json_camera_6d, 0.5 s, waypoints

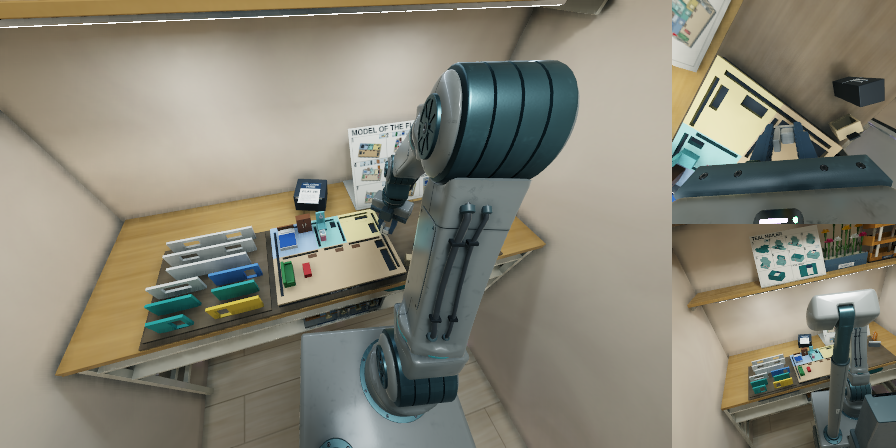R 162 11 723, 0 65 76, 85 40 -35, 27. Base. Camera 645, 0 -65 -76
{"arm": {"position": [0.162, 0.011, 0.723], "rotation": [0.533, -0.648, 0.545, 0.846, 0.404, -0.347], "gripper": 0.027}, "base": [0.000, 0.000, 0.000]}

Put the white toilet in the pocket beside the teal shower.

{"arm": {"position": [0.027, -0.022, 0.764], "rotation": [0.939, -0.263, 0.221, 0.343, 0.715, -0.610], "gripper": 0.020}, "base": [0.000, 0.000, 0.000]}
